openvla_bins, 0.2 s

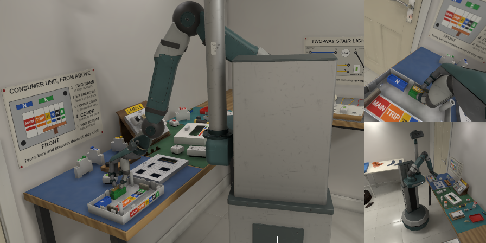R -218 214 1146, -10 100 1, -84 -9 54, 5, tips 16 32 123, 17 61 124, 6 44 63. Base. Camera 586, -6 -95 -31

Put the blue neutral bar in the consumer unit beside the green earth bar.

127 122 126 128 128 128 29 127 126 129 127 133 129 128 128 134 128 128 128
